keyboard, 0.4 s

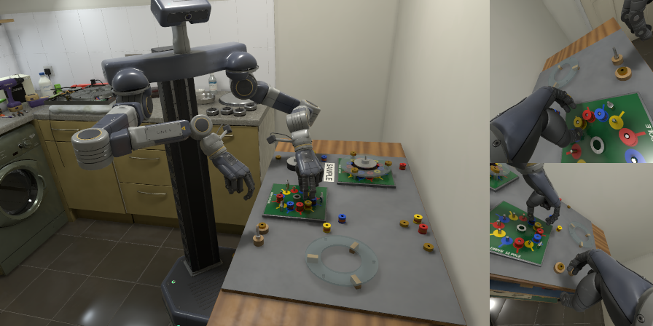R -54 572 918, 0 100 0, 85 0 -53, 44, tips 15 17 124, 24 76 126, 7 76 125, -10 40 66, -21 39 59. L 161 618 973, 1 100 -3, -18 4 98, 40, tips 16 -20 124, 24 -74 126, 6 -75 125, -10 -42 59, -22 -41 54. Base. Camera 707, -3 45 89, 100 6 0

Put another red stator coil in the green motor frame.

L> d84 r33 w51 q1 l3 z4 thumb 0 1 0 middle 1 0 0 ring 0 0 3 little 0 0 2
